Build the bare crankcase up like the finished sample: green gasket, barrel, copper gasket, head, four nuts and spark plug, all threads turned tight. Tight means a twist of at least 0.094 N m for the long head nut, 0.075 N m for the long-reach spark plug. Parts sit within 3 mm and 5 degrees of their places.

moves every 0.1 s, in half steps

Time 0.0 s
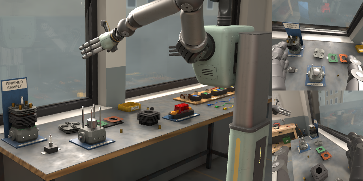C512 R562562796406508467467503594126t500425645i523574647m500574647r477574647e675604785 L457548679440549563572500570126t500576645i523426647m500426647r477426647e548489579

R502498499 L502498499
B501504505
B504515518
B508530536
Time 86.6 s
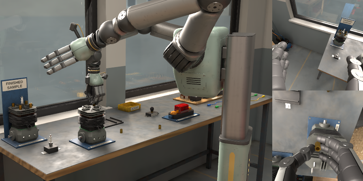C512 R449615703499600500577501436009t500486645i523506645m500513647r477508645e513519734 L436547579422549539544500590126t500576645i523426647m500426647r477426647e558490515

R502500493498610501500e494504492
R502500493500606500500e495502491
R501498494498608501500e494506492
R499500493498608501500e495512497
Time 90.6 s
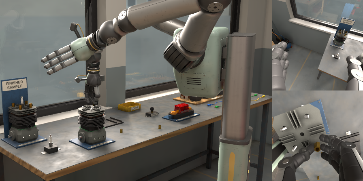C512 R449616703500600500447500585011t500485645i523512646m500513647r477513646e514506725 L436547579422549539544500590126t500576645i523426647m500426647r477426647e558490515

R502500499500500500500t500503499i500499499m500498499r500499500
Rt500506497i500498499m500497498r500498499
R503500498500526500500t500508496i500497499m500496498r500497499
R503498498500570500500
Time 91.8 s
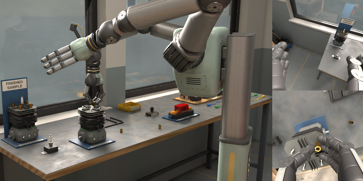C512 R449616704500600500591500542009t500486644i523508645m500513647r477509645e513519734 L436547579422549539544500590126t500576645i523426647m500426647r477426647e558490515

R503500495498610501500e496510498
R503498495498610501500e496504495
R503498495500614500500e495506494
R502498493500612500500e495506494
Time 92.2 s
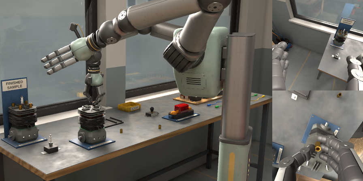C512 R449616704500600500592500462009t500486644i523508645m500513647r477509645e513519734 L436547579422549539544500590126t500576645i523426647m500426647r477426647e558490515

R502500493498612501500e495504494
R502498493498612501500e496506495
R501498494500610500500e495508494
R501500494500608500500e495506494
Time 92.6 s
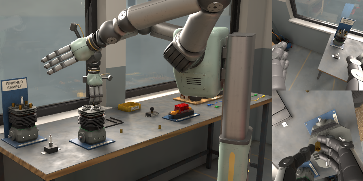C512 R449616704500600500534500406009t500486644i523508645m500513647r477509645e513520733 L436547579422549539544500590126t500576645i523426647m500426647r477426647e558490515

R501498494498612501500e496504495
R501498494498610501500e496504495
R499498496498610501500e496506495
R499498496500610500500e495506494
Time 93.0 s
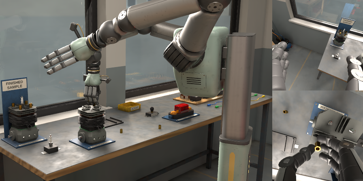C512 R449616703500600500454500411009t500486644i523508645m500513647r477509645e513519733 L436547579422549539544500590126t500576645i523426647m500426647r477426647e558490515

R499498496500612500500e496508495
R499500496500612503500e496510498
R498498497500612503500t500504499m500496499e498504497
R499498498498612501500t500501500m500501500e495510497
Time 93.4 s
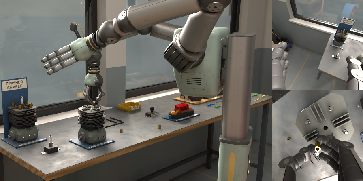C512 R449616703500600500403500475009t500486645i523508645m500513647r477509645e513520733 L436547579422549539544500590126t500576645i523426647m500426647r477426647e558490515

R499498498500562500500t500499500i500501500r500501500
R500500497500472500500m500501500
R500500497501412502500t500500499i500502500m500501500r500502500e497482487
R502500496501390502500t500499499i500502500m500502500r500502500
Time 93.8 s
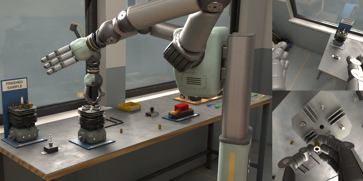C512 R449616703500600500404500472013t500483645i523509645m500514647r477510645e513518733 L436548579422549539544500590126t500576645i523426647m500426647r477426647e558489515

R503500498502386499500t500498499i500504500m500504500r500504500
R503500498502390499500t500498499
R500500497500388500500
R503500498500388500500i500502500m500502500
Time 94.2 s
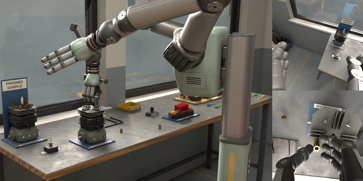C512 R449616703500600500457500409018t500481644i523512645m500517647r477513645e514513730 L436547579422549539544500590126t500576645i523426647m500426647r477426647e558489515

R505498496502390499500i500504501m500501500r500502501
R505498496502388499500t500500501i500504501r500503501e497498490
R502500496500390500500e496514501
R503502500500390500500i500502501r500503501e495516504
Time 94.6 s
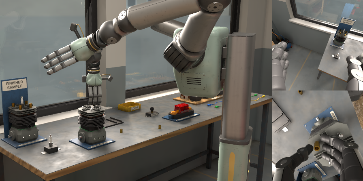C512 R449616703500600500537500407019t500481645i523516646m500518647r477516646e514510729 L436547579422549539544500590126t500576645i523426647m500426647r477426647e558490515

R502500499500386500500m500499500e496508498
R503498498503388500500e496508498
R505498496503388500500i500501500
R505500496502388499500e496506495
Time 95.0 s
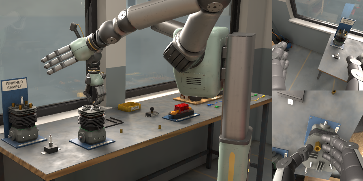C512 R449616703500600500594501466019t500481645i523517647m500517647r477517646e514510729 L436547579422549539544500590126t500576645i523426647m500426647r477426647e558490515

R502500496500388500500e494512499
R502502499500388500500e494514502
R502500499500388500500e494510499
R502500499502388499500e495510497
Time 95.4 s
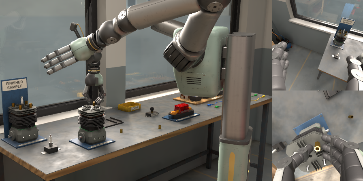C512 R449616703500600500588500547018t500481645i523518646m500517647r477517646e514510729 L436547579422549539544500590126t500576645i523426647m500426647r477426647e558489515

R500498497502388499500e496508495
R502498496500390500500e496506495
R500500497501390502500e498504497
R502500499501386502500e496508498
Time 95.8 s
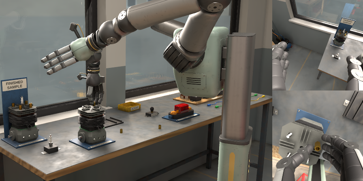C512 R449616703499600500525500597018t500481645i523518646m500517647r477517646e514510729 L436547579422549539544500590126t500576645i523426647m500426647r477426647e558490515

R502500499502386499500t500504500i500497500m500496500r500497500
R503500498502388499500t500505500i500495500m500494500r500496500
R502500496500412500500t500505500m500494500r500495500
R502500496500460500500t500500499i500495500m500495499r500495500
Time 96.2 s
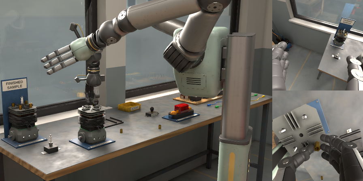C512 R449616703500600500450500587012t500484645i523514647m500513647r477514646e514506726 L436547579422549539544500590126t500576645i523426647m500426647r477426647e558490515

R502500499500490500500t500502499i500500499m500498499r500501500
Rt500505498i500499499m500496498r500500499
Rt500509497i500498499m500495498r500499499
R502498496500526500500t500510496i500497499r500497499
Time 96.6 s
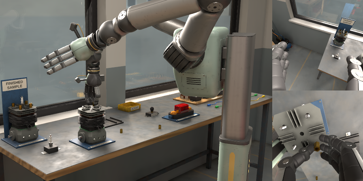C512 R449616703500600500446500584010t500485645i523512646m500512647r477513646e514506726 L436547579422549539544500590126t500576645i523426647m500426647r477426647e558490515

R503498498500570500500m500495498
R502498499500600500500m500494498
R502498499501610502500t500508497
R502498499501612502500
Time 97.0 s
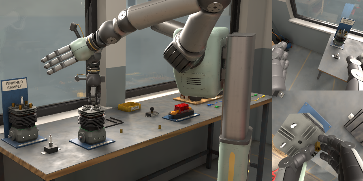C512 R449616703500600500508500600009t500486644i523510645m500513647r477511645e514511729 L436547579422549539544500590126t500576645i523426647m500426647r477426647e558490515

R502498499498612501500
R503498498498612501500m500493497
R503498498500610500500r500499500
R503498498500612500500
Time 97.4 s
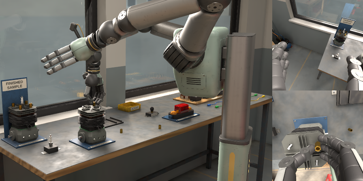C512 R449616703499600500579500562009t500486644i523510645m500513647r477510645e514518733 L436547579422549539544500590126t500576645i523426647m500426647r477426647e558490515

R503498498500614500500e496518501
R505498496500612500500m500492497e496506495
R503498495500610500500i500499500e496506495
R503498495498612501500e496504495
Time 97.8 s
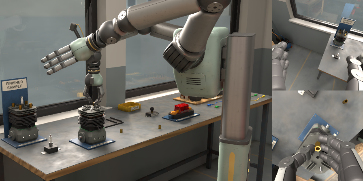C512 R449616703500600500598500483009t500486644i523510645m500513647r477510645e513520734 L436547579422549539544500590126t500576645i523426647m500426647r477426647e558490515

R502498496498612501500e496504495
R503498495500610500500e495506494
R503498495500610500500e495506494
R501498494500612500500e496506495
